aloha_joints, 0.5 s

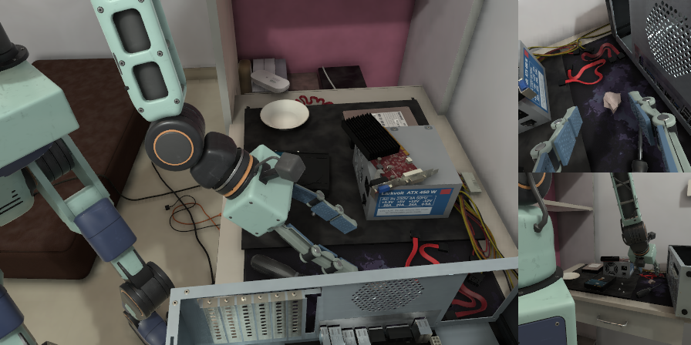R joints -43 48 -16 121 163 38 21, 541 320 88, 60 45 -67, 59 -81 -1, 66. Torso joints 331. Camera 719 16 573, -53 47 -70, 70 71 -6
[-0.756, 0.836, -0.271, 2.106, 2.837, 0.660, 0.359, 0.48, 0.331]

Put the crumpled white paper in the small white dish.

[-0.754, 0.851, -0.268, 2.091, 2.844, 0.660, 0.355, 0.40, 0.331]
